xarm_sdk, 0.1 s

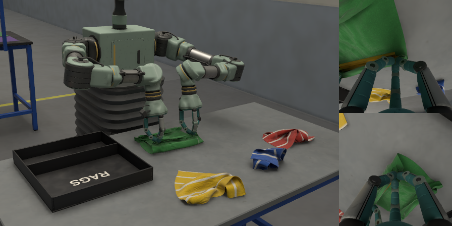R 451 -75 50, 23 0 -97, -97 1 -23, 1, tips 0 -4 147, 5 8 146, -11 5 146. L 456 90 48, 22 0 -98, -21 98 -4, 1, tips 0 8 146, 9 -5 147, -6 -3 148. Base. Camera 1580 -873 655, -75 56 -34, 59 81 4
right.set_servo_cartesian([450.9, -75.4, 49.6, -167.0, 0.4, -90.4])
right.set_gripper_position(6)
right.move_thumb(0.0, -3.9, 147.0)
right.move_index(4.9, 7.7, 145.8)
right.move_middle(-11.3, 5.2, 145.5)
left.set_servo_cartesian([455.9, 89.7, 48.3, -177.5, 12.2, -167.4])
left.set_gripper_position(3)
left.move_thumb(0.0, 8.4, 146.0)
left.move_index(8.7, -5.0, 146.9)
left.move_middle(-5.5, -3.1, 147.6)
base.move(0.0, 0.0, 0.0)

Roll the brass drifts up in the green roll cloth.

right.set_servo_cartesian([435.1, -75.4, 44.4, -166.0, 0.3, -89.9])
right.set_gripper_position(183)
right.move_thumb(0.0, 22.1, 127.9)
right.move_index(-23.5, -12.9, 119.9)
right.move_middle(18.8, -10.9, 122.1)
left.set_servo_cartesian([440.2, 89.7, 43.1, -177.8, 13.3, -169.4])
left.set_gripper_position(194)
left.move_thumb(0.0, -16.0, 129.7)
left.move_index(-21.9, 12.4, 120.2)
left.move_middle(26.8, 15.7, 118.1)
base.move(0.2, 0.0, 0.0)
